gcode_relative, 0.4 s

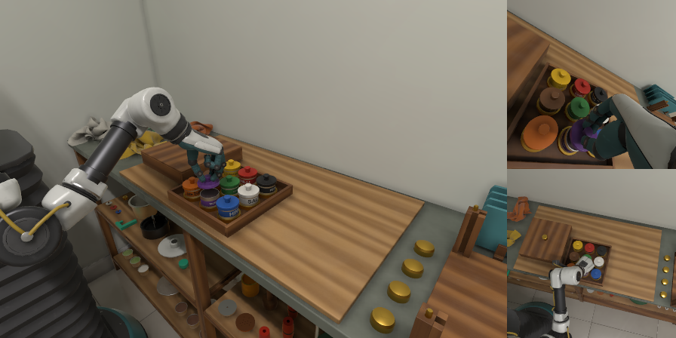R 448 -351 112, 0 0 -100, 94 -33 0, 9, tips 15 32 124, 24 57 126, 6 56 125, -10 42 56, -22 42 51. Base. Camera 62 -881 456, 64 62 -45, 68 -73 -3

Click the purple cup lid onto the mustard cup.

G91 G1 X1.6 Y-0.1 Z-0.9 A0.0 B0.0 C0.0 S0.0
